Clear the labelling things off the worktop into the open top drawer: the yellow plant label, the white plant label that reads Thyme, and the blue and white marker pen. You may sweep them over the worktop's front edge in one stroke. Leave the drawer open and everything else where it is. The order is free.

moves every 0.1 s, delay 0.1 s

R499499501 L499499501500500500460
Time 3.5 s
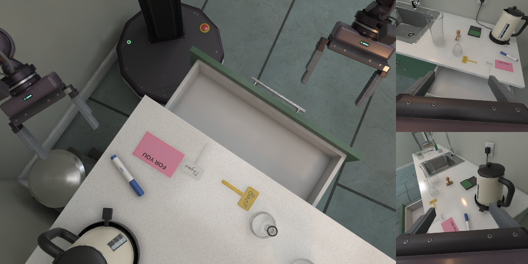C582 R431678268549548427414513451110e355697346 L563679293467562429408496539110e594654415

L497502499500499500460
L494506495501498500460
L488513490502497499500
R499500501 L483520484503496499460
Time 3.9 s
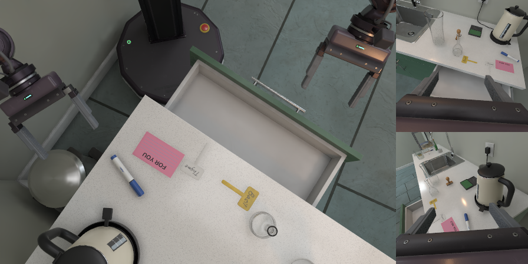C582 R431678268549548427414513451110e355697346 L562680292468563429407496538095e595654414

L478526479504495499460
L475530475504494498460
L473532474504493498460
L473532474505492498460
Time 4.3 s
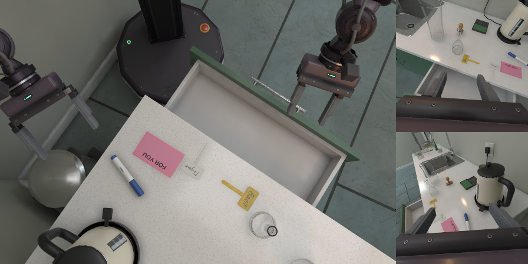C582 R431678268549548427414513451110e355697346 L552693281476568431405496529055e596661399

L473532474505492498460
L472532474505493498467
L472533474505493498500
L473532474504493498500
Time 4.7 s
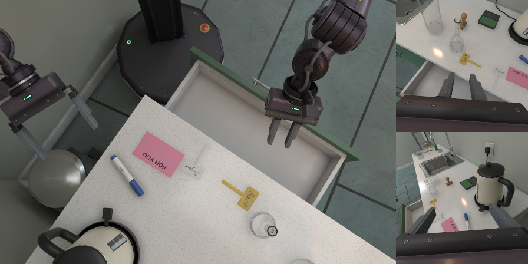C582 R431678268549548427414513451110e355697346 L540708269485574434402496518028e592670378

L474533474504492499500
L475534474505492499500
L478535474505492498500
L482536474505492498500
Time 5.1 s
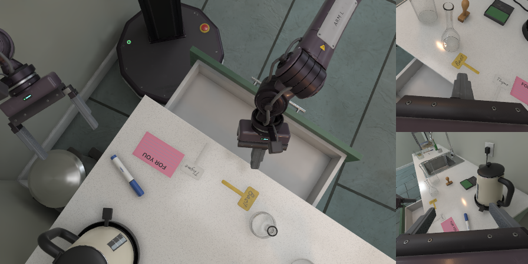C582 R431678268549548427414513451110e355697346 L529723256494579439400497507000e581677359

L487535476504493498500
L493532480503495499500
L498525486502496499500
L502517491501497500500
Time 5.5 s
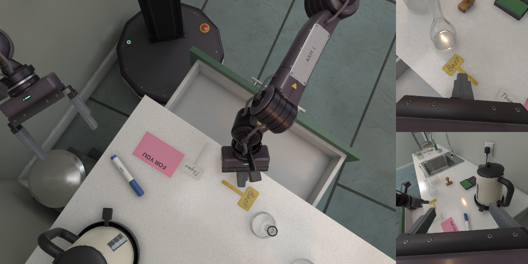C582 R431678268549548427414513451110e355697346 L523739246501583444400500497000e568682347

L502509496501498500500
hold
hold
hold
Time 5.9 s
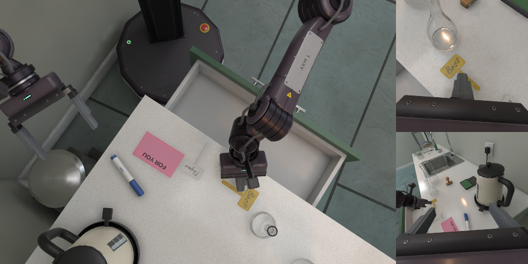C582 R431678268549548427414513451110e355697346 L523742244503583445400500495000e565683345

hold
L501499501
L502498502
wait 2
L500500500
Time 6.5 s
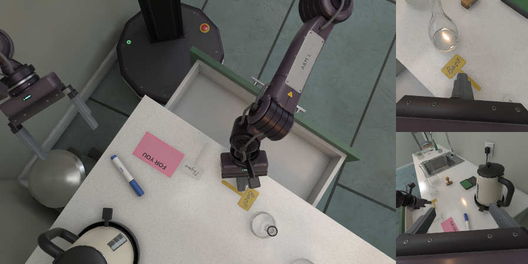C582 R431678268549548427414513451110e355697346 L524742244503583445400500495000e565683345

L501502494
L501504486
L501507479
L501509476
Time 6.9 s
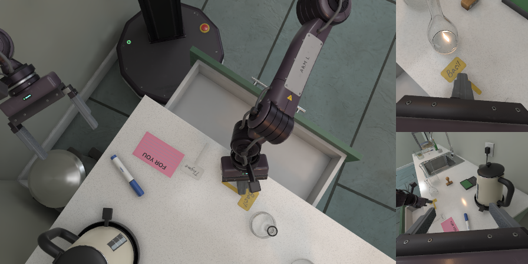C582 R431678268549548427414513451110e355697346 L524743241503583445400500495000e563683343

L501510483499500500500
L501509491
L501509498
L501508501
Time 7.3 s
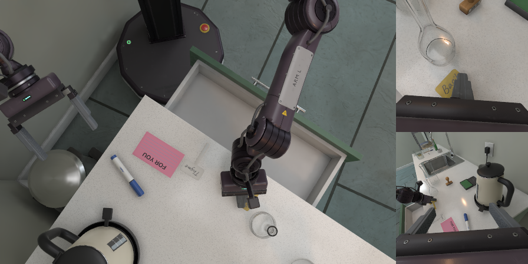C582 R431678268549548427414513451110e355697346 L524748233503583445400500495000e557683339

hold
hold
hold
hold
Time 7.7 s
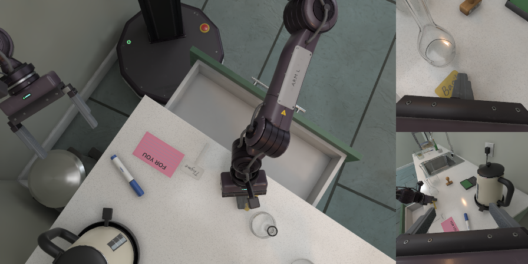C582 R431678268549548427414513451110e355697346 L524748232503582444400500494000e557683339

L505506508
L510504515
L517504526502500500500
L522504533503500500500
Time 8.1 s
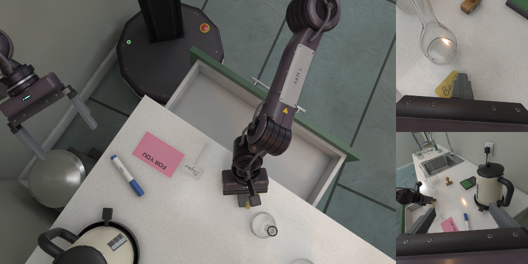C582 R431678268549548427414513451110e355697346 L525748234503583444400500495000e560683341

L525504536503500500500
L524504535503500500500
L520503531
L517502527
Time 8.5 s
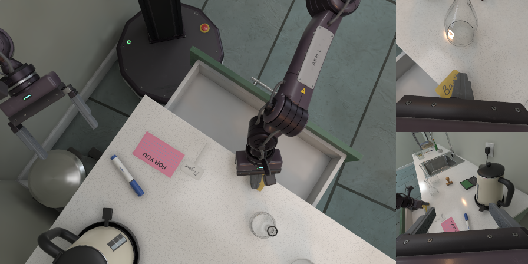C582 R431678268549548427414513451110e355697346 L534748246503584445400500495000e571684351

L516499524
L516496524
L513486520
L510478517
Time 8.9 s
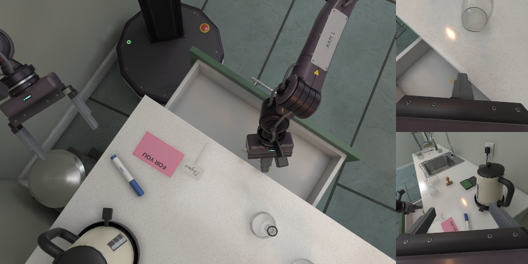C582 R431678268549548427414513451110e355697346 L542747258503585447400500495000e579683360

L507478511
L504483507
L501490503
hold
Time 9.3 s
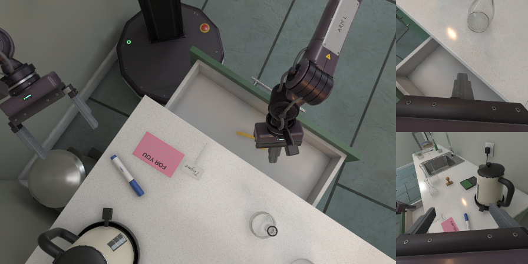C582 R431678268549548427414513451110e355697346 L545739263503585447400500495000e583679364

hold
hold
L494499502500501500500
L485498503500502500500
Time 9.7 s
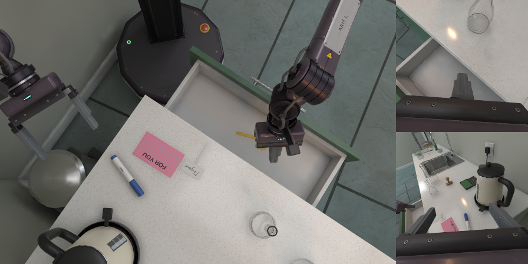C582 R431678268549548427414513451110e355697346 L545738263503585447400500495000e583679364

L475497504500503500500
L466496504500504500500e491500486
L458495504500505500500
L452494505500506500500
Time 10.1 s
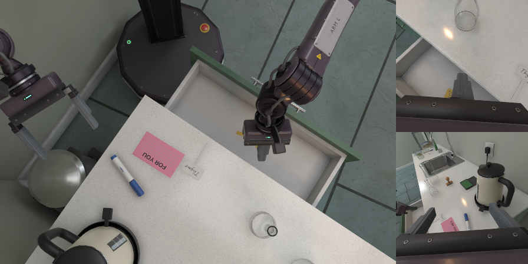C582 R431678268549548427414513451110e355697346 L535738264500585447400500499000e581680360

L449495506500506500500
L448495505500506500500
L450496504500507500500
L452498503500508500500
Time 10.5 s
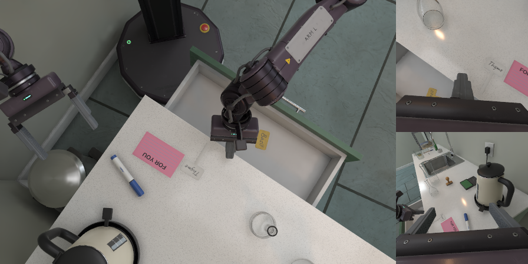C582 R431678268549548427414513451110e355697346 L513735266496585447400500508000e573681351

L458503501500507500500
L468508498500505500500
L481510496500503501500
L492509496500502501500
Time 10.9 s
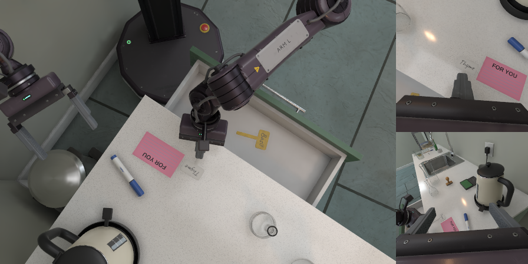C582 R431678268549548427414513451110e355697346 L495737265491585448402501518000e563683343

L498505498
L500501500499501500500
hold
hold
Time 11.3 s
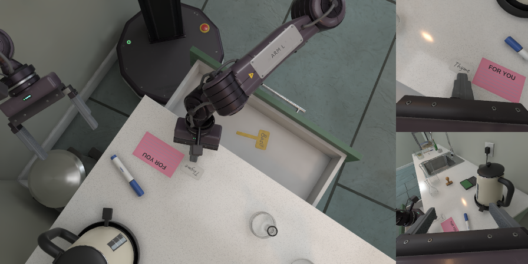C582 R431678268549548427414513451110e355697346 L492740264489585448402500520000e561684343

L500502496
L498507490
L496511484
L495512481
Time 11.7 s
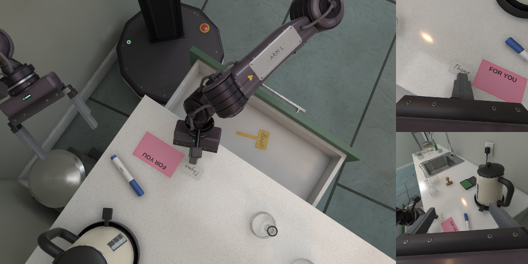C582 R431678268549548427414513451110e355697346 L492741262489585448402500520000e560684342

L496511485500500500500
L497510491
L499509496
L501507500
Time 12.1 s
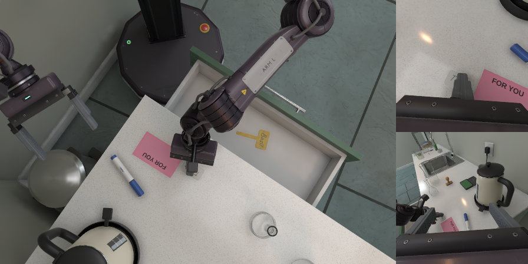C582 R431678268549548427414513451110e355697346 L489747254489585448402500520000e555685339

L502504501
hold
hold
hold
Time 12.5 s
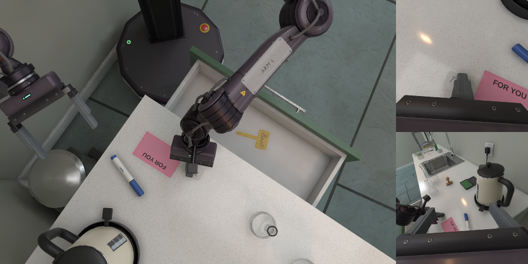C582 R431678268549548427414513451110e355697346 L489748254489585448402500520000e555686339

L508503507
L515503513
L524503521
L530504528502500500500
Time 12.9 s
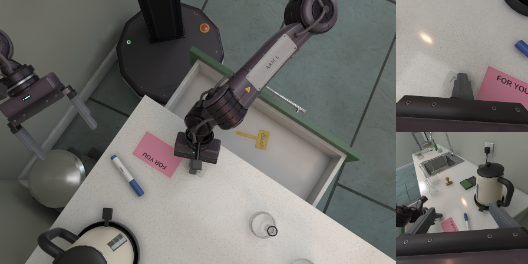C582 R431678268549548427414513451110e355697346 L493748257489584448402500521000e558686341

L532504531503500499500
L530503531504500499500
L525502529
L520501526
